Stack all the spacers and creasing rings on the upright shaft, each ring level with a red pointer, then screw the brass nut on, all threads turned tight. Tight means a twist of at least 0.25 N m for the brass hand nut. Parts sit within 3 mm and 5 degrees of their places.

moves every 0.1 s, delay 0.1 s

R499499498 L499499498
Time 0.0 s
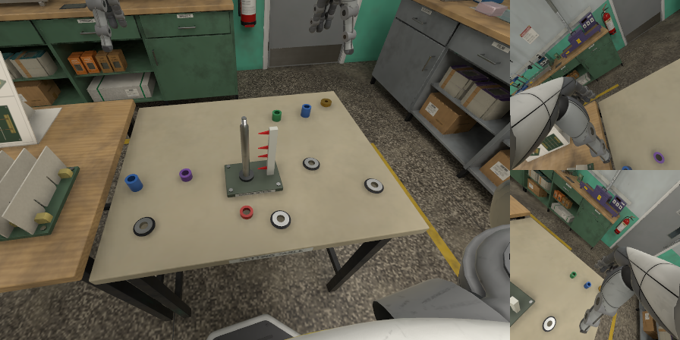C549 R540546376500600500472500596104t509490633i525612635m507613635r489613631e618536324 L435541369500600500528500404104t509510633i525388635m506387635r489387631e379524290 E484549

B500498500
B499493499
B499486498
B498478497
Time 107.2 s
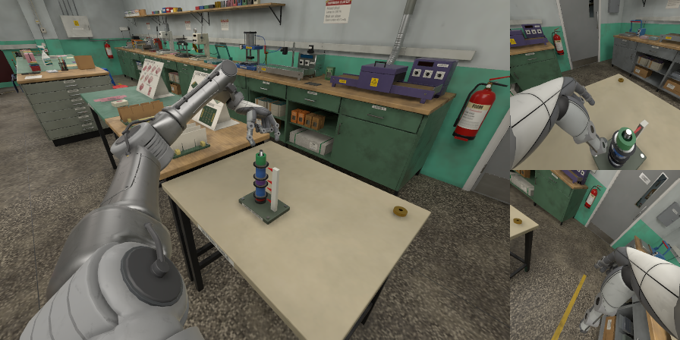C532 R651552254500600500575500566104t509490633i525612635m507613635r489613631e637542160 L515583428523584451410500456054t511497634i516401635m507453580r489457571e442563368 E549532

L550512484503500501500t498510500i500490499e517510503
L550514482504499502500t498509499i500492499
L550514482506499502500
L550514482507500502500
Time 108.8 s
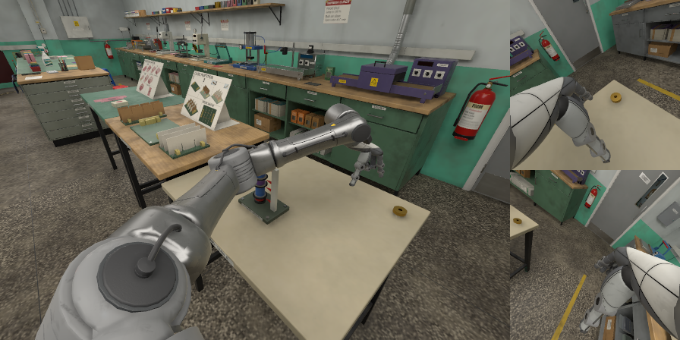C532 R650552253500600500575500566104t509490633i525612635m507613635r489613631e637542160 L596607403508598480410499456073t509510633i516388634m507453580r489457571e489577368 E549532

L547520483508500502500
L543523485508500502500
L537526488507499502500
L528525491507499502500
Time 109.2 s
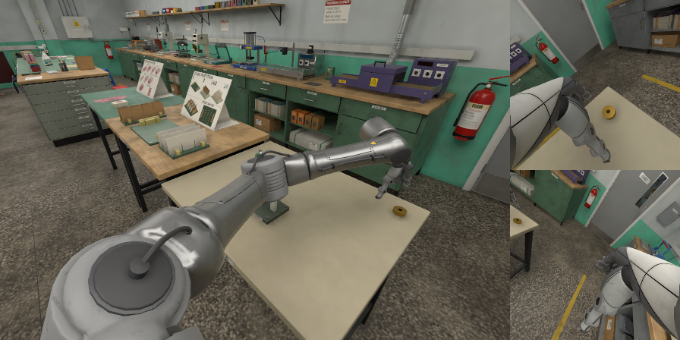C532 R650552253500600500575500566104t509490633i525612635m507613635r489613631e637542160 L616616397503599490410499457073t509510633i516388634m507453580r489457571e508578361 E549532

L518522494507500502500
L510514497506500502500
L503506499
hold
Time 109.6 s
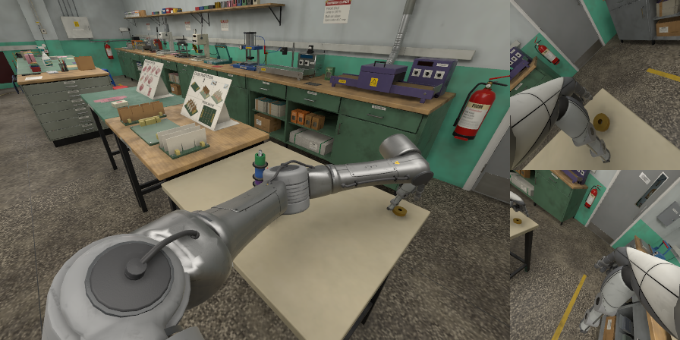C532 R650552253500600500575500566104t509490633i525612635m507613635r489613631e636542160 L625625395499600499410499456073t509510633i516388634m507453580r489457571e519580355 E549532

hold
hold
hold
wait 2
L498500500
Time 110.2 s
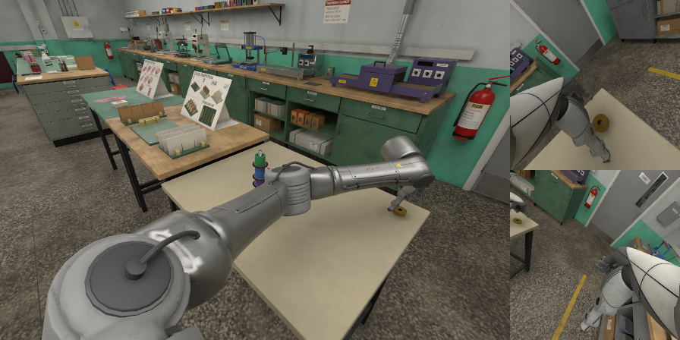C532 R650552253500600500575500566104t509490633i525612635m507613635r489613631e637542160 L625626395499600500410499456073t509510633i516388634m507453580r489457571e519580355 E549532

hold
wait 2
Li501500500
Li503500500m499499512
Li506500501m498491534
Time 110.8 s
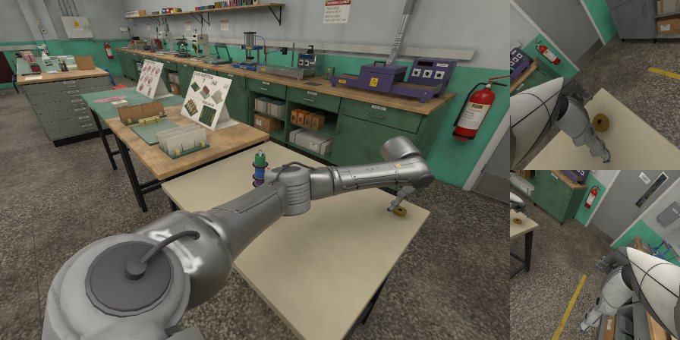C532 R650552253500600500575500566104t509490633i525612635m507613635r489613631e637542160 L625626395499600500410499456073t509510633i516388634m507453580r489457571e519581355 E549532

Li507498500m499460550
Li506497500m500444542
Li504499500m502451520
Lm501471503
